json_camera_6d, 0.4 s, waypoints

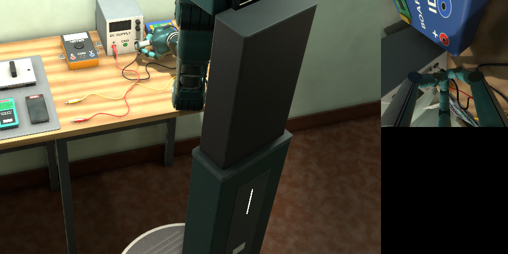R -166 -272 2067, -73 11 68, -18 92 -34, 0, tips 0 -1 143, 10 6 149, -10 6 149. Base. Camera 1311, 8 -71 -70
{"arm": {"position": [-0.166, -0.272, 2.067], "rotation": [0.661, 0.365, 0.656, -0.176, 0.925, -0.338], "gripper": 0.000, "thumb": [0.000, -0.001, 0.143], "index": [0.010, 0.006, 0.149], "middle": [-0.010, 0.006, 0.149]}, "base": [0.000, 0.000, 0.000]}

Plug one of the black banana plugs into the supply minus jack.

{"arm": {"position": [-0.167, -0.274, 2.069], "rotation": [0.661, 0.365, 0.656, -0.185, 0.926, -0.329], "gripper": 0.012, "thumb": [0.000, 0.005, 0.138], "index": [-0.015, -0.009, 0.129], "middle": [0.016, -0.009, 0.128]}, "base": [0.001, 0.000, 0.000]}
